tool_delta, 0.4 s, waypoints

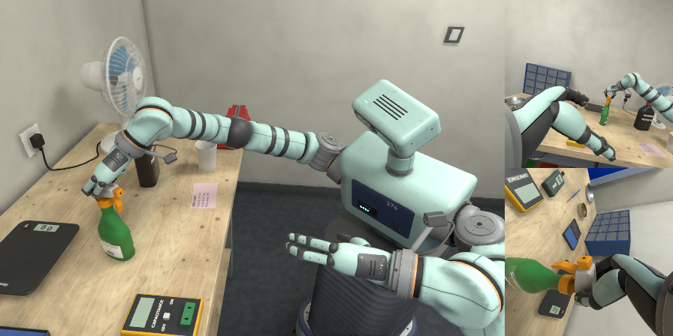R -321 442 555, -54 81 25, -42 0 -91, 18, tips 13 22 104, 18 53 105, 3 53 105. L 115 377 359, -43 41 80, 90 26 34, 81, tips 13 10 103, 18 -89 104, 3 -89 105. Camera 647, 2 56 83, 100 -3 0

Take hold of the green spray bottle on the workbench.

R499498499500500500486t502525491i499485494m500492497 L500500500
